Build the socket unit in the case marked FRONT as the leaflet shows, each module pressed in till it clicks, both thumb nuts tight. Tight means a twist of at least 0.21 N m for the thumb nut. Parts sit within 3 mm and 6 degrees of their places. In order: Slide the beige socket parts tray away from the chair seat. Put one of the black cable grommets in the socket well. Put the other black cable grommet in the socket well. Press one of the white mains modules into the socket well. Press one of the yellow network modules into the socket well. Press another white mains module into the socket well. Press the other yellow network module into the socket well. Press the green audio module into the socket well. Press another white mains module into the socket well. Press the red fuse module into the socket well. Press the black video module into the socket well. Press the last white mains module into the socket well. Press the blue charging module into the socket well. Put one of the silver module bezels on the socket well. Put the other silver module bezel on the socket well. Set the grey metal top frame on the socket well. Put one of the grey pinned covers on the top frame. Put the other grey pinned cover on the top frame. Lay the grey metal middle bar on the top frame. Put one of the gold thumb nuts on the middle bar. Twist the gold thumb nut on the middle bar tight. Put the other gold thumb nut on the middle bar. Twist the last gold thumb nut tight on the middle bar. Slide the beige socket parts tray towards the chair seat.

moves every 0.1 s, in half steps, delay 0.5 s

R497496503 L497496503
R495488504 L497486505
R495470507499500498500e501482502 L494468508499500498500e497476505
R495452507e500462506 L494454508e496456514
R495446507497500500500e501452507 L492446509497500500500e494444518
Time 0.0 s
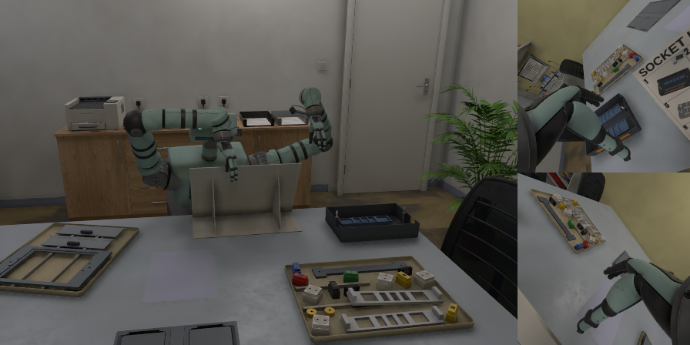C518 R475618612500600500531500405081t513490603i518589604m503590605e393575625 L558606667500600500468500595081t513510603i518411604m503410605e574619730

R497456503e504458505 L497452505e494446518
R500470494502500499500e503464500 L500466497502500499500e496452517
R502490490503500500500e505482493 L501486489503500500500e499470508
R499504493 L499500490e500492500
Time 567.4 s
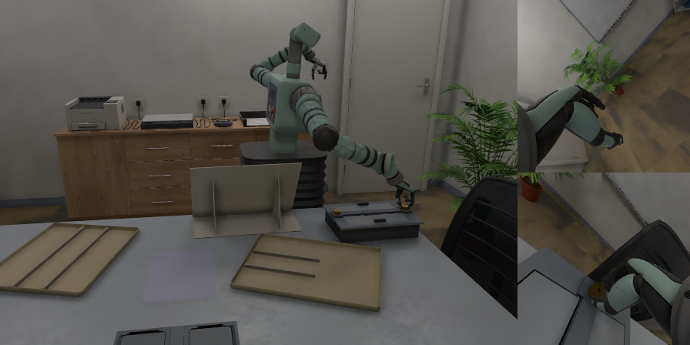C518 R643661639500600499600500494010t512524604i513555604m506537558e558586613 L587561867500600500401500489034t512493605i512428605m505463562e502555873

R501496504499536498500
R501496504499522498500t510532485m500501498
hold
R501496504500502500500
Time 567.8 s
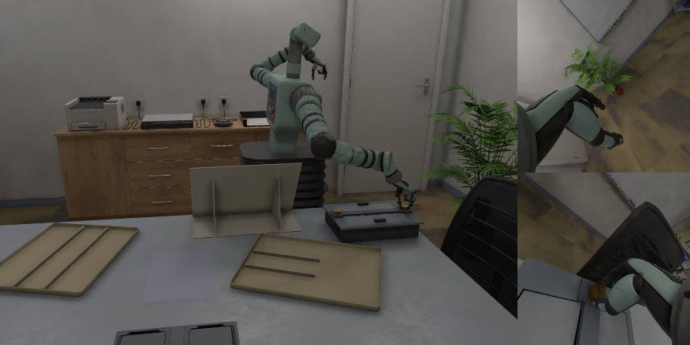C518 R643661639499600500595501468009t508524604i513555604m506537556e556594616 L587562867500600500401500489034t512493605i512428605m505463562e502555873

hold
hold
hold
Rt511532485
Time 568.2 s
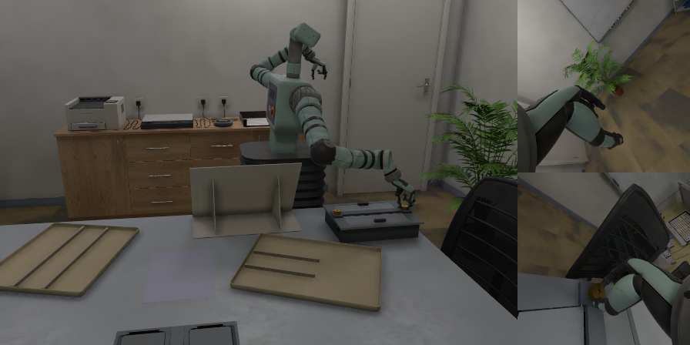C518 R643661639500600499586500449010t508524604i513555604m506537553e557601619 L587562867500600500401500489034t512493605i512428605m505463562e502555873

hold
hold
hold
hold
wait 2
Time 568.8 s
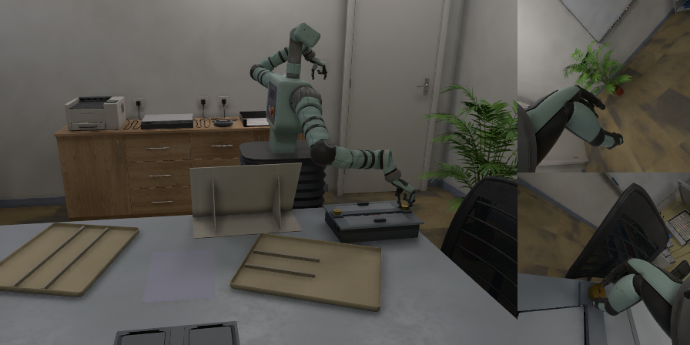C518 R642661639499600499586500449010t509524604i513555604m506538553e557601619 L587561867500600500401500489034t512493605i512428605m505463562e502555873

hold
hold
Rt511532485i506472487
hold
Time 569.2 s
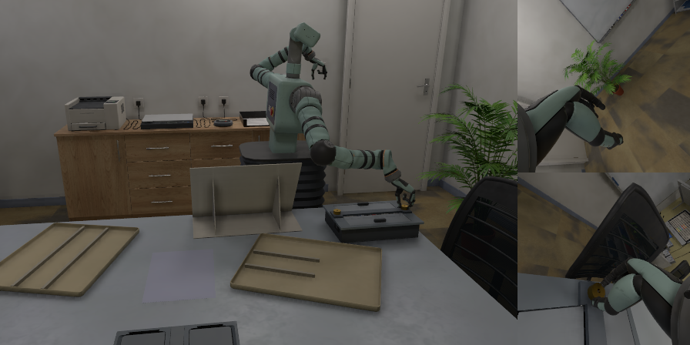C518 R642661639499600499586500449010t510524604i513555604m506538553e557601619 L587561867500600500401500489034t512493605i512428605m505463562e502555873

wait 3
Rt504517495i502485495
Rt499500500i500499500
R505496506t500499500i500501500
Rt500499500i500501500
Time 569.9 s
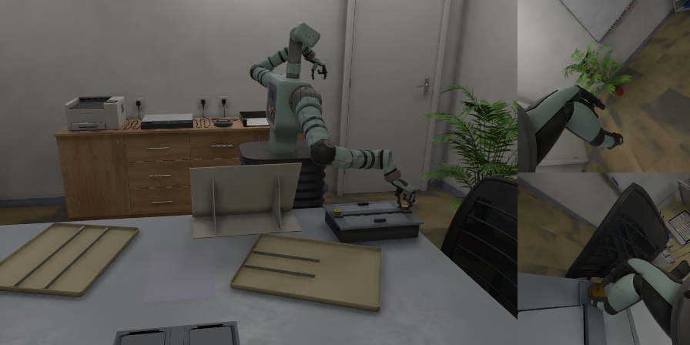C518 R642661639499600499586500449010t512523604i513555605m506538553e557601619 L587561867500600500401500489034t512493605i512428605m505463562e502555873

Rt501499500i500501500
Rt502499500i500502500
Rt502493500i500508500m500499504
Rt502493500m500500505
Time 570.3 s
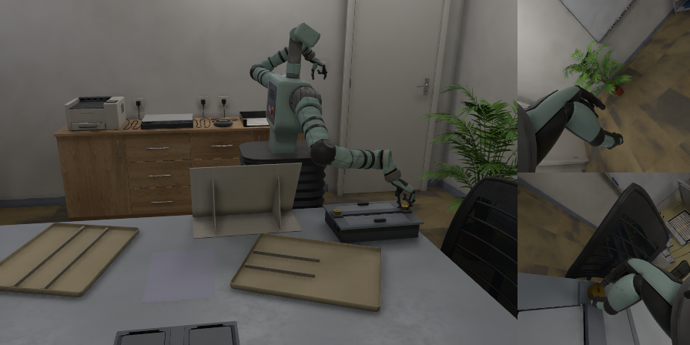C518 R642661639499600499586500449012t512523604i512556605m506538553e557601619 L587561867500600500401500489034t512493605i512428605m505463562e502555873

Ri500505500m500500505
Rt500499500i501500500m500500505
Rt500501500m500500505
R497498497t500502500m500499504
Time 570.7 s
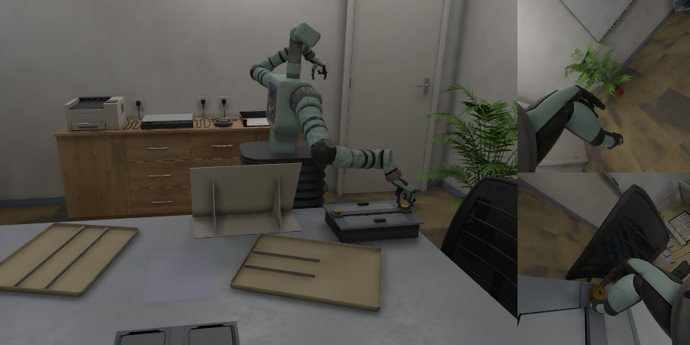C518 R643661640500600499586500449016t511519604i512558605m506538553e558601619 L587562867500600500401500489034t512493605i512428605m505463562e502555873

R497498497500494500500
R497498497500454500500e496448477
R497500500501414502500
R498498501503406500500
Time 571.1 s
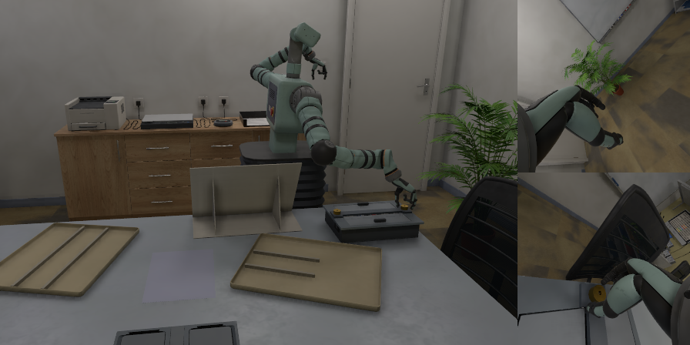C518 R643661640500600499586500449026t513513604i512565605m506537558e558601619 L587562867500600500401500489034t512493605i512428605m505463562e502555873

R498496501503412500500
R498496501503422500500
R500494497502438499500
R503494492500450497500
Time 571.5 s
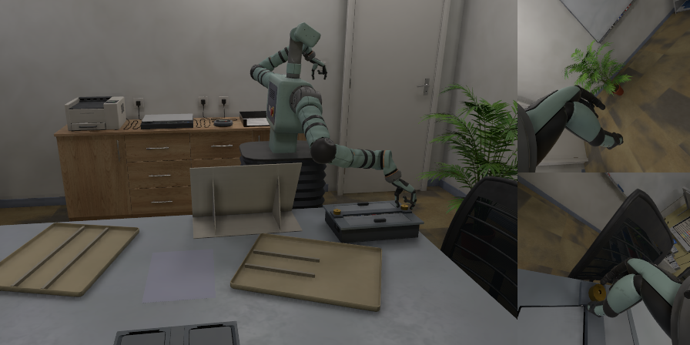C518 R643661639499600499592500462023t513515604i513564605m506536562e557597617 L587562867500600500401500489034t512493605i512428605m505463562e502555873

R503496495502454499500
R500496500503452500500
R498496501500432500500
R498496501500410500500
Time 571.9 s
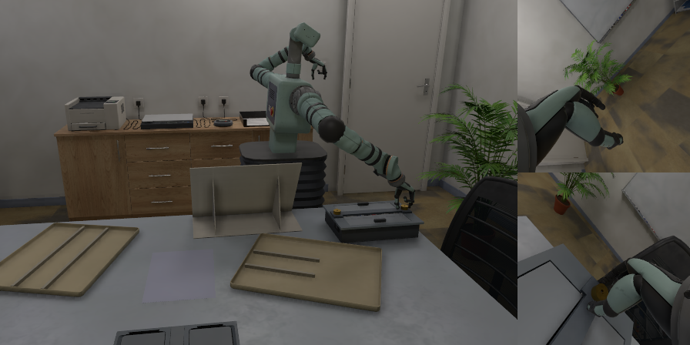C518 R642661640498600499596502527022t513515604i513564605m506536562e564576612 L587562867500600500401500489034t512493605i512428605m505463562e502555873

R498496501502428499500
R501496502502466499500
hold
hold
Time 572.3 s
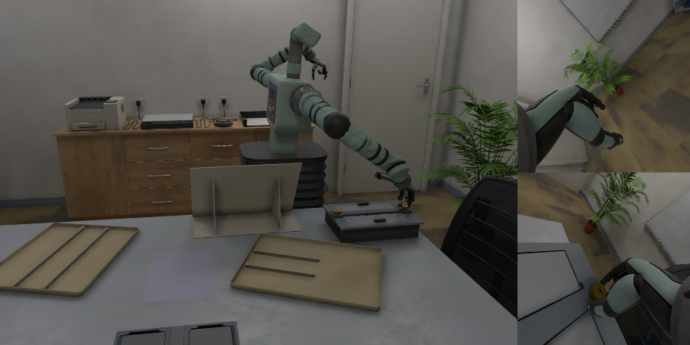C518 R643661639500600499580501560023t513515604i513564605m506536562e566577613 L587562867500600500401500489034t512493605i512428605m505463562e502555873

R497498500
R500500500t500504500i500496500
R500500500
Rt500504500i500496500
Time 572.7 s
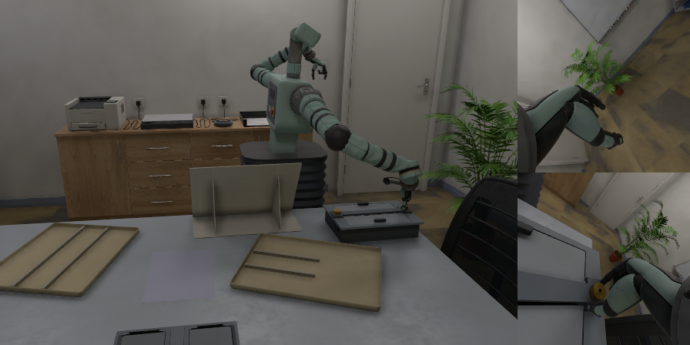C518 R643661639501600500544500590023t513515604i513564605m506536562e569587615 L588562867500600500401500489034t512493605i512428605m505463562e502555873

Rt500504500i500496500
R500496500500508500500t500504500i500496500
R499498498498544501500t500504500i500496500
R497498500498580501500t500504500i500501500
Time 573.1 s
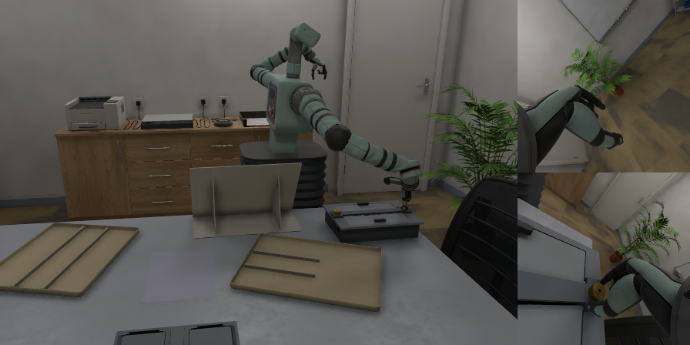C518 R643661639501600500543500590022t513515604i513563605m506536562e570587616 L587562867500600500401500489034t512493605i512428605m505463562e502555873

R497498500500578500500t500502500i500498500
R498498501502560499500t501506499i500494499m500500499
R500498500499552498500t501509497i501489497m500500497
R498498501500548500500t502510497e507472499
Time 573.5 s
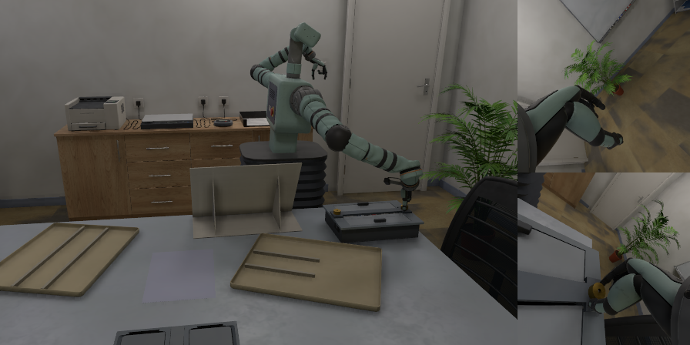C518 R643661639500600500545500589015t513520604i513559605m506536562e569587615 L587562867500600500401500489034t512493605i512428605m505463562e502555873

R498500504503552500500t502511497i501489497m500500497e471524496
R498498504502564499500m500500497
R499498498499574498500i501491498
R500496497497586500500t505512498m500500497
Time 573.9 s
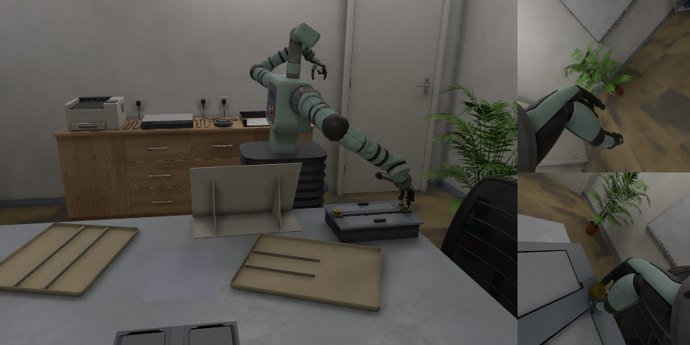C518 R643661639499600499584501554013t512522605i513558605m506536562e566576613 L587562867500600500401500489034t512493605i512428605m505463562e502555873

R500496497497598500500
R502498499499606498500
R502496499497606500500m500500498
R502496499497606500500
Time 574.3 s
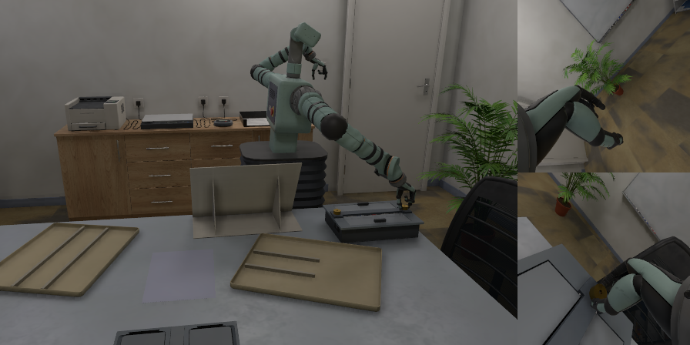C518 R643661640499600500599501516011t510522604i513556605m506536558e562578612 L588562867500600500401500489034t512493605i512428605m505463562e502555873

R502498499498602501500
R501498502497568503500m500501499
R501496502497526503500
hold
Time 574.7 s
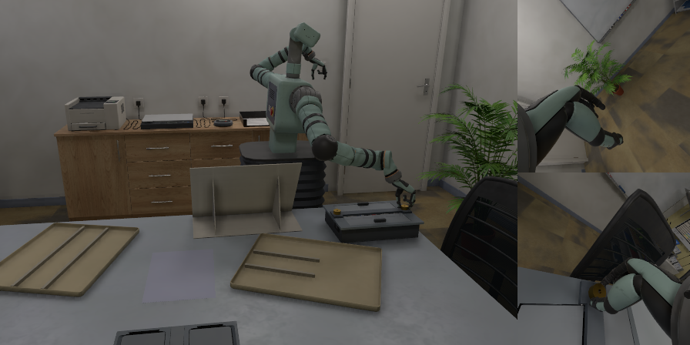C518 R643661639500600501585501447012t512522605i513555605m506536555e558599618 L587562867500600500401500489034t512493605i512428605m505463562e502555873

R499498498498502501500t506512497m500501499
hold
hold
R502496499t504510497i501492498
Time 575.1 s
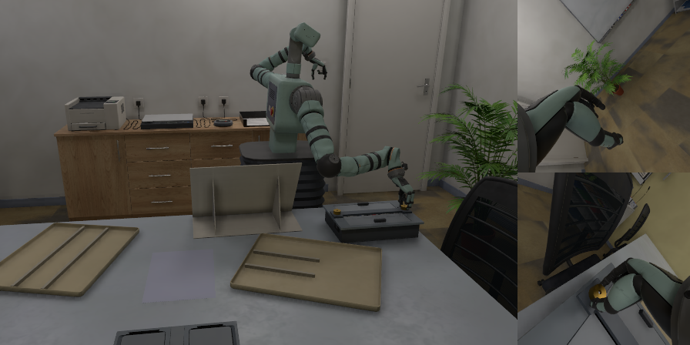C518 R643661639500600501533501406012t511521605i513555605m506537554e566618632 L587562868500600500401500489034t512493605i512428605m505463562e502555873

Rt502504499i501497499
Rt500499500i500501500
R502496499501492502500t500499500
R499496498501456502500t500499500i500502500
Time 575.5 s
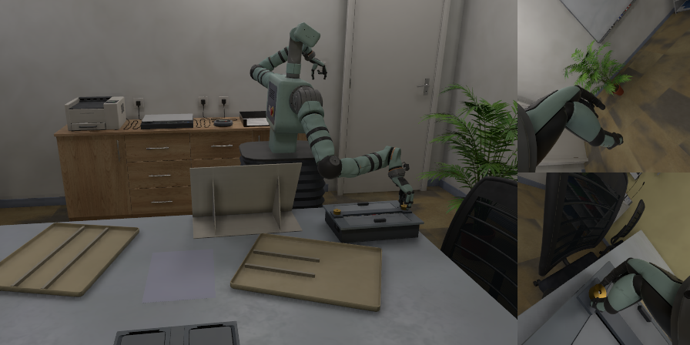C518 R643661639500600500530500405012t511522605i513555605m506538553e566619633 L587562867500600500401500489034t512493605i512428605m505463562e502555873

R497498497501418502500t500498500i500503500
R497498497500398500500t500496500i500505500m500500501
R496498498500394500500t501494499i500505500m500499504
R496496498501394502500i500504500m500498506
R497498500503396500500t501498500m500498506e500392460
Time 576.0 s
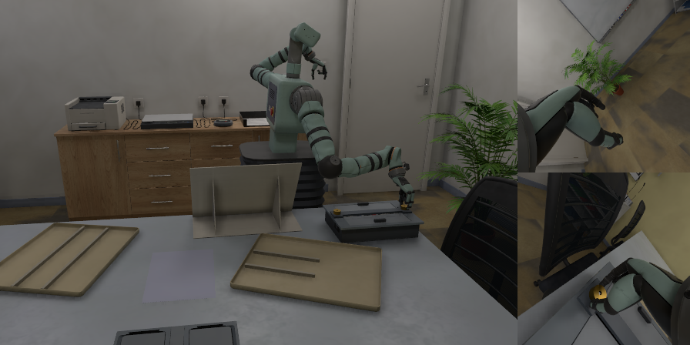C518 R643661639500600500533500405015t511520605i513557605m506538553e566618632 L587562867500600500401500489034t512493605i512428605m505463562e502555873

R498498501503408500500t501500500m499500505
R498496501503420500500m499500504
R500496500503428500500t500501500
R500494494502440499500t500501500m500500502e547442502
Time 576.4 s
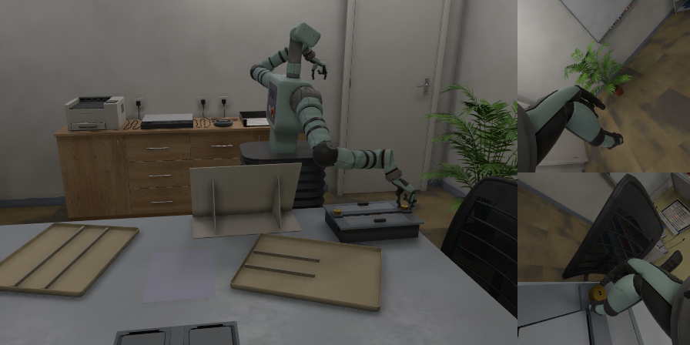C518 R643661639499600499585500448021t511516605i513561605m506538554e558600618 L587562867500600500401500489034t512493605i512428605m505463562e502555873

R502494490502450499500e518490503
R502496496500452500500e491538502
R498496501502448499500
R497496500502432499500
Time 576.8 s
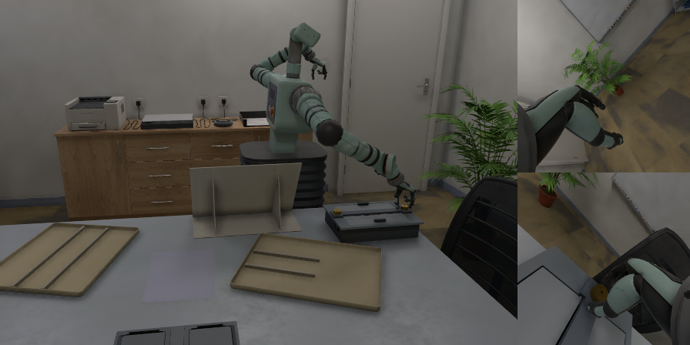C518 R643661640499600499599501515023t513514604i513563605m505536560e562580612 L587562867500600500401500489034t512493605i512428605m505463562e502555873

R500496500500414500500
R501496502500434500500
R501496502501472502500
R498498501501494502500
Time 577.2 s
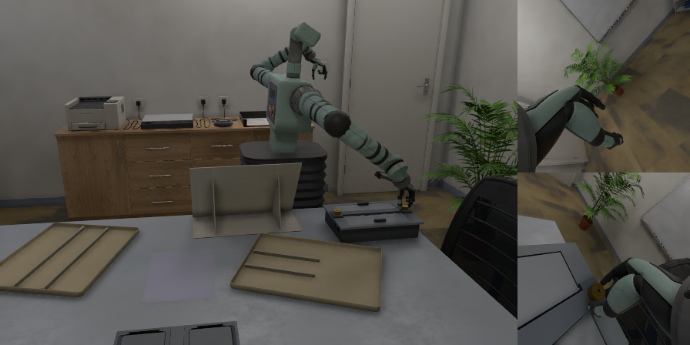C518 R643661639499600499584501554023t513515604i513563605m505536562e566576613 L588562867500600500401500489034t512493605i512428605m505463562e502555873

hold
hold
Rt500501500i500499500
R499500498t500505500i500496500
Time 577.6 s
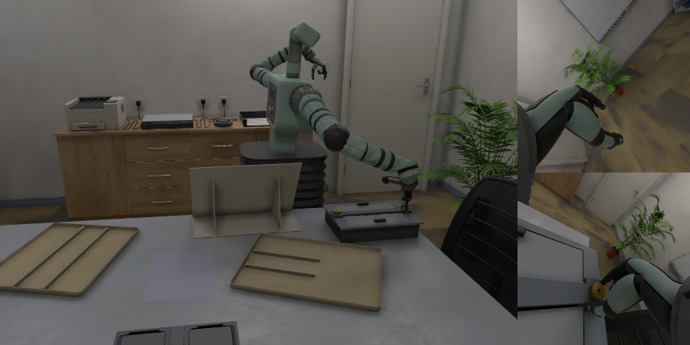C518 R643661639501600500547500588023t513515604i513563605m505536562e568588615 L587562867500600500401500489034t512493605i512428605m505463562e502555873

hold
R497498500i500496500
Rt500504500i500496500
R499496498499506498500i500496500
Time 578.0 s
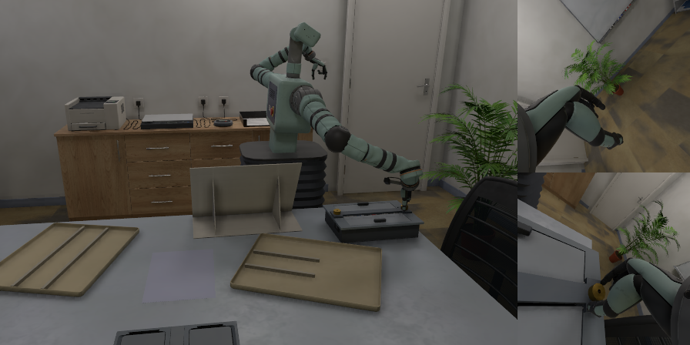C518 R643661639500600500544500590023t513515604i513563605m505536562e569588616 L587562867500600500401500489034t512493605i512428605m505463562e502555873

R500496500498538501500t500504500i500496500
R499498498498570501500t500504500i500501500
R497498500500574500500t500501500
R497498500500562497500t501503499i500495499
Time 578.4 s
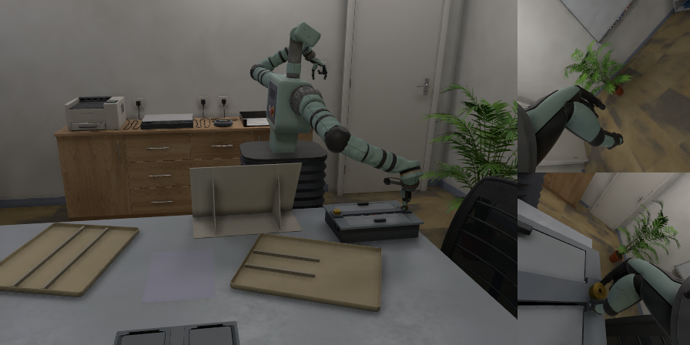C518 R643661639500600500544500590017t513519604i513560605m505536562e569588616 L587562867500600500401500489034t512493605i512428605m505463562e502555873

R498498501499554498500t502506498i501490498m500500498e520438496
R498498501500550500500t502510497i501487497m500500497
R497498503503548500500
R500498503502546499500m500500497e466542497
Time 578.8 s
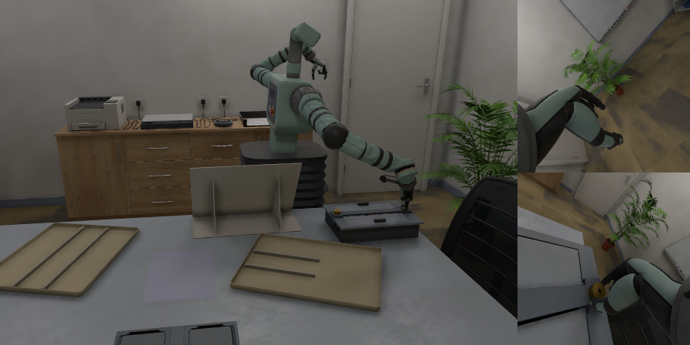C518 R643661639499600499567501574013t512522604i513559606m505536562e566584614 L587562867500600500401500489034t512493605i512428605m505463562e502555873

R499498498500548500500m500500497
R497498497500562500500t505510498i501492498
R500498497497580500500t506510498i501491498m500500497
R499496496497590500500
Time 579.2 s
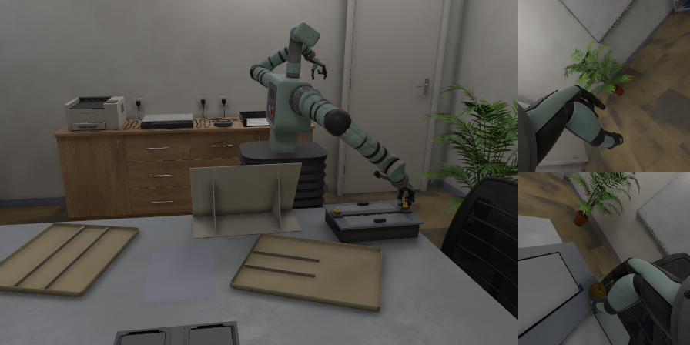C518 R643661639499600499592501539011t512523604i513557605m505536561e567572613 L587562867500600500401500489034t512493605i512428605m505463562e502555873

R499496496497594500500
R500498497497570500500m500500498
R499496498497532500500
hold
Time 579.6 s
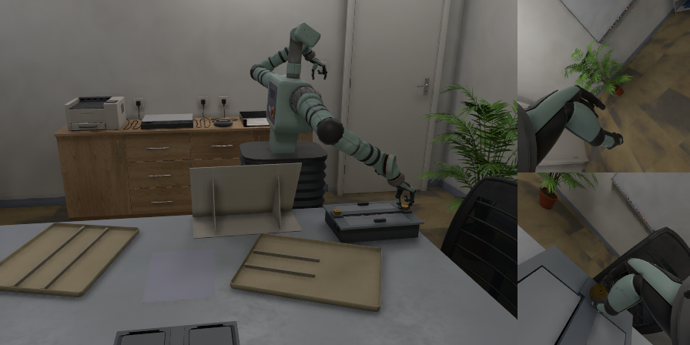C518 R643661640499600501600501502011t510522604i513556605m505536557e560582613 L587562867500600500401500489034t512493605i512428605m505463562e502555873

Rt506511498m500501499
hold
Rt507521494i502482494
R499496498t508531487i504472487
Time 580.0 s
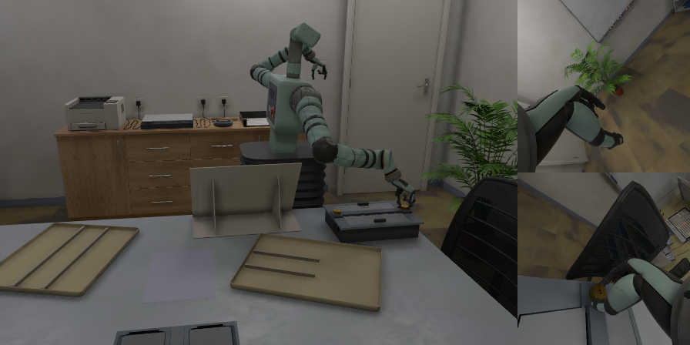C518 R643661639500600500583501444012t511522604i514556605m505536555e559600618 L587562867500600500401500489034t512493605i512428605m505463562e502555873

R499496498500508500500t509533485i505470485
R499496498500520500500t509534484i505469485
R499496498500528500500
R499496498500532500500
R499496498500532500500
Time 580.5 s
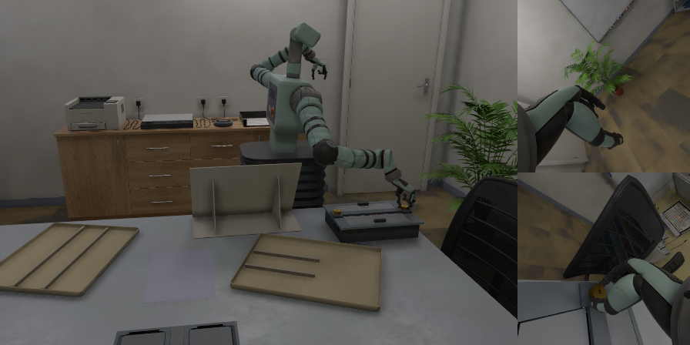C518 R643661639500600500581500441012t511522604i514556605m505537553e559601619 L587562867500600500401500489034t512493605i512428605m505463562e502555873

R499496498500532500500
R499496498499532498500
R499496498499530498500
R499496498500528500500t512534484m500500499
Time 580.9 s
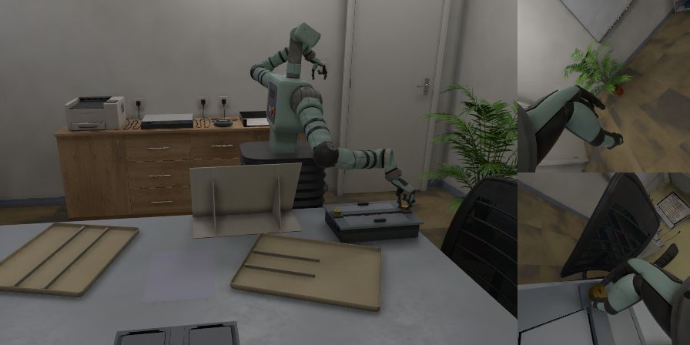C518 R643661639499600500573500432011t511523604i513555605m505537553e560605621 L587562867500600500401500489034t512493605i512428605m505463562e502555873

R503496500500522500500
R505496503498514501500
Rt511534483i506472486
hold
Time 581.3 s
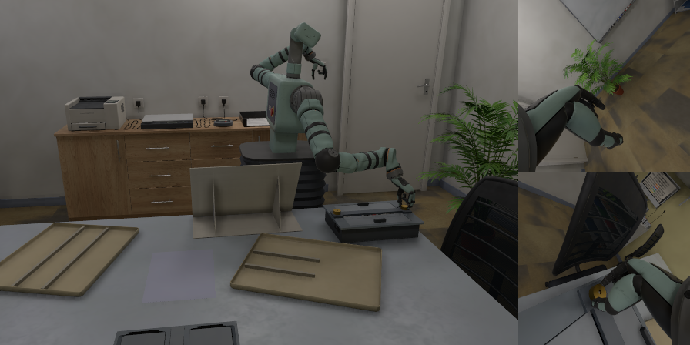C518 R643661639500600500555500417011t509523604i513555605m505537553e563611625 L588562868500600500401500489034t512493605i512428605m505463562e502555873

hold
R506494500t509525491i504479492
Rt503507498i501494498
Rt500499500i499500500
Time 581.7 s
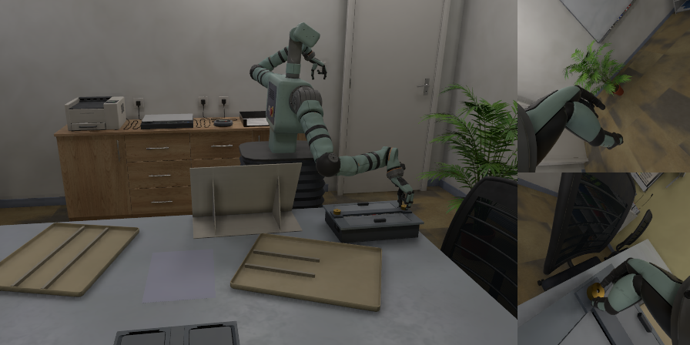C518 R642661639499600500541500409010t510523604i513554605m505537552e565616629 L587562867500600500401500489034t512493605i512428605m505463562e502555873

R507496502502500499500t500499500i498501500
R504496502t500499500i499502500
Rt502499500i500502500
Rt503495500i500506500m500500502
Rt505493500i500509500m500500505
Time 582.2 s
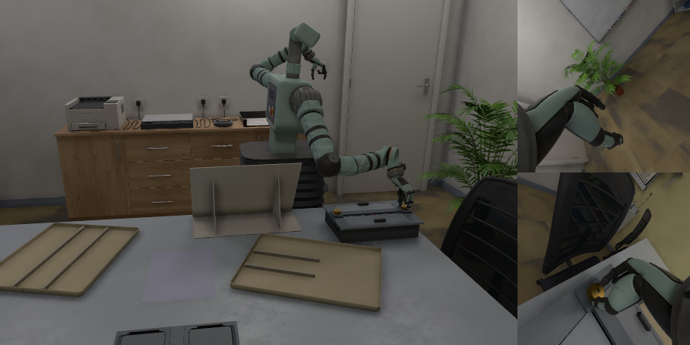C518 R642661639499600499541500409011t510523604i515554605m505537552e565616630 L587561867500600500401500489034t512493605i512428605m505463562e502555873

Ri500507500m500498506
Rt502498500i500503500m500499506
Rm500500505
Rm500501504
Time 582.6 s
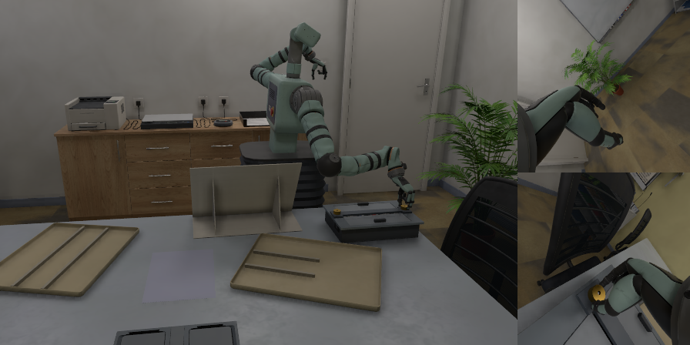C518 R643661639500600500540500409016t508519604i513557605m505537552e565616630 L587562867500600500401500489034t512493605i512428605m505463562e502555873

R499498498500478500500t500502500
R499498498500438500500
R497498500500410500500e463410435
R497498500502400499500
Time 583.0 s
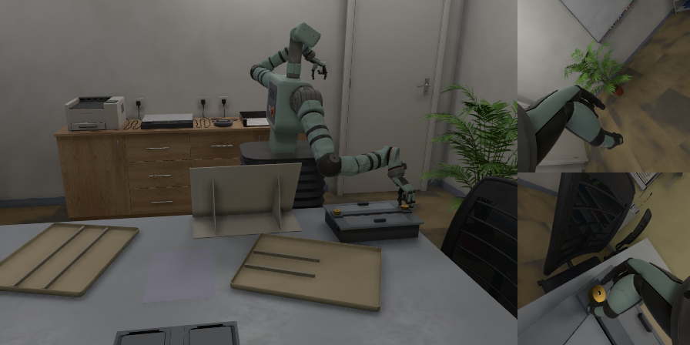C518 R643661639500600500540500409025t512513604i513565605m505536558e565616630 L587562867500600500401500489034t512493605i512428605m505463562e502555873

R497496500503398500500
R498498501503398500500
R500498503503406500500
R498496501503422500500
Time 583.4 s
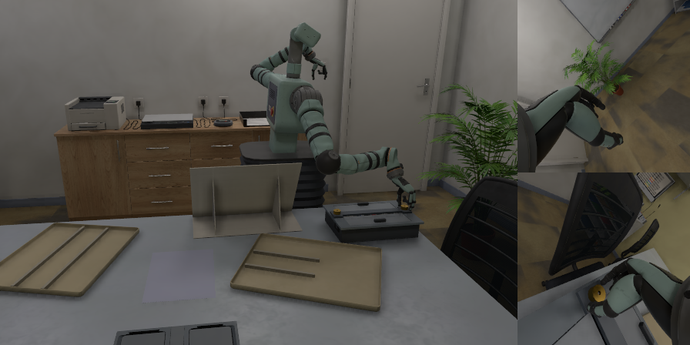C518 R643661639499600500559500419023t512515604i513564605m505537562e562610625 L588562868500600500401500489034t512493605i512428605m505463562e502555873

R500496503504432499500
R500496500504438499500e554422501
R501494492502450499500
R503494492499456498500
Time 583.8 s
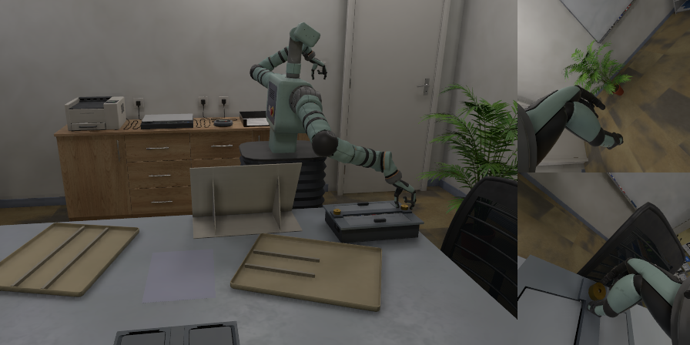C518 R643661639499600499598501482023t512515604i513564605m505537562e558590614 L587562867500600500401500489034t512493605i512428605m505463562e502555873

R501496502502456499500e484542500
R498496501502452499500
R497496500502434499500
R498496501500418500500
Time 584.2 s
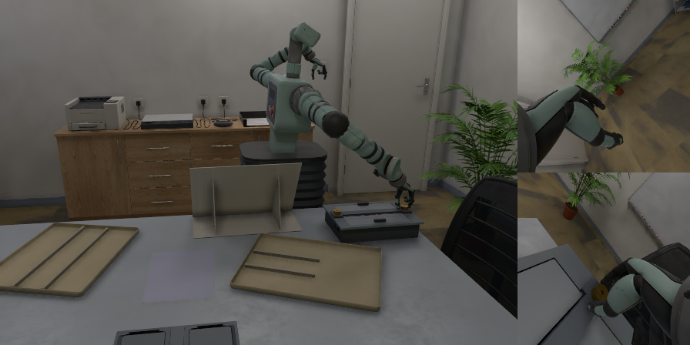C518 R642661640499600500594501535023t513515604i513564605m505537562e567573613 L587562867500600500401500489034t512493605i512428605m505463562e502555873

R501496502500440500500
hold
hold
R497498500500500500500
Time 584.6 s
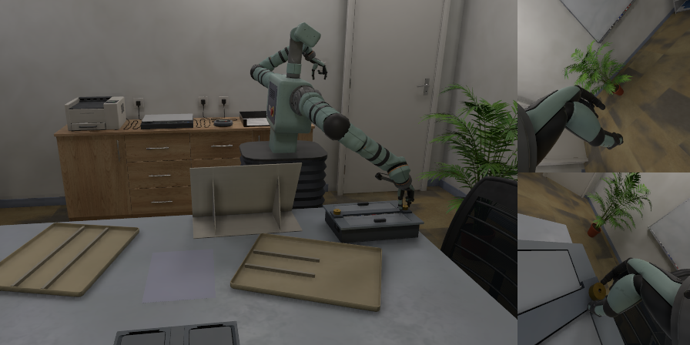C518 R643661639500600499576501565023t512515604i513564605m505537562e566578613 L587562867500600500401500489034t512493605i512428605m505463562e502555873

hold
hold
Rt500502500i500498500
R499498498t500504500i500495500
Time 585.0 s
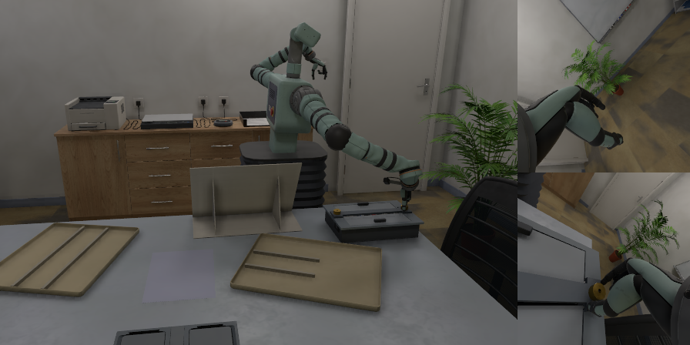C518 R643661639500600500544500590023t512515604i513564605m505537562e569586615 L588562867500600500401500489034t512493605i512428605m505463562e502555873

Rt500504500
Rt500504500i500495500
R498498501t500504500i500495500
R498498501500506500500t500504500i500499500
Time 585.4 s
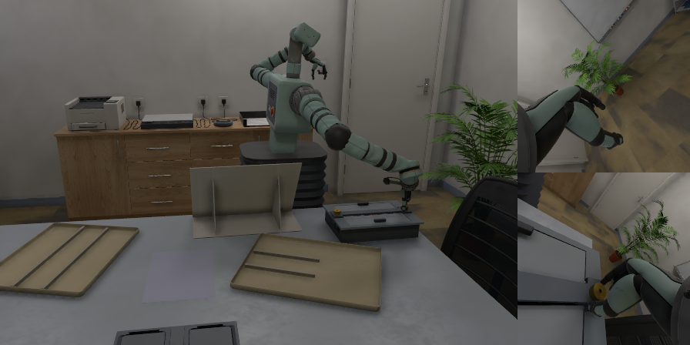C518 R643661639500600500544500590023t512515604i513564605m505537562e569586615 L587562867500600500401500489034t512493605i512428605m505463562e502555873

R497498500500542500500t500504500i500501500
R499498498498578501500t500504500
R497498500500574500500t500504500e491438487
R497498500502554499500t501500500i500499500
